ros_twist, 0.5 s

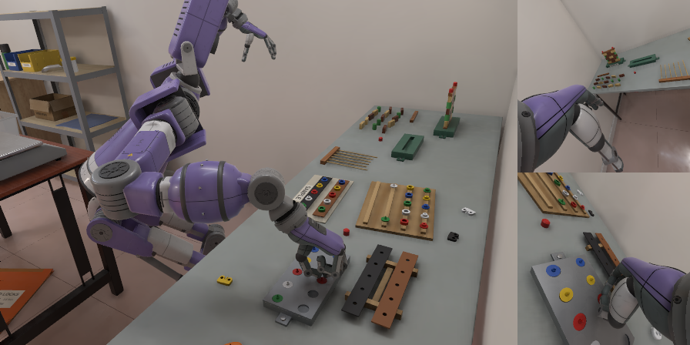R 374 -611 20, -5 -17 -98, 97 -25 0, 0, tips 17 37 107, 19 52 108, 6 43 69, -10 41 61. L 391 349 309, 0 0 -100, -100 0 0, 96, tips 15 12 123, 21 -106 124, 4 -106 125, -13 -107 122. Camera 202 -1178 541, 9 90 -43, 99 -13 -6

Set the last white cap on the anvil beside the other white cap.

right_twist: {linear: {x: 0.000, y: 0.000, z: 0.000}, angular: {x: 0.00, y: 0.00, z: 0.00}}
right_gripper: {position: 0.006}
right_thumb: {thumb_x: 0.000, thumb_y: -0.009, thumb_z: 0.000}
right_index: {index_x: -0.002, index_y: 0.017, index_z: 0.000}
right_middle: {middle_x: 0.000, middle_y: 0.000, middle_z: 0.008}
right_ring: {ring_x: 0.000, ring_y: -0.002, ring_z: 0.008}
left_twist: {linear: {x: 0.000, y: 0.000, z: 0.000}, angular: {x: 0.00, y: 0.00, z: 0.00}}
left_gripper: {position: 0.096}
left_thumb: {thumb_x: 0.000, thumb_y: 0.000, thumb_z: 0.000}
left_index: {index_x: 0.000, index_y: 0.000, index_z: 0.000}
left_middle: {middle_x: 0.000, middle_y: 0.000, middle_z: 0.000}
left_ring: {ring_x: 0.000, ring_y: 0.000, ring_z: 0.000}
